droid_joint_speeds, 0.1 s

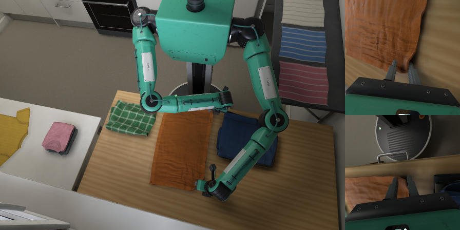R joints 71 -14 -110 95 82 -88 112, 274 145 806, -13 -26 -96, -4 97 -26, 24. L joints 68 26 -85 56 103 -71 25, 704 153 807, -14 -42 -90, -7 91 -42, 28. Torso joints 669. Base. Camera 872 165 1984, -40 -19 -90, -24 97 -9

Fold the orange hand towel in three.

[0.03, -0.02, 0.04, 0.01, -0.05, 0.11, 0.01, 0.78, 0.05, 0.18, -0.06, 0.21, -0.12, 0.04, 0.07, 0.75, -0.007, 0.000, 0.000, 0.00]
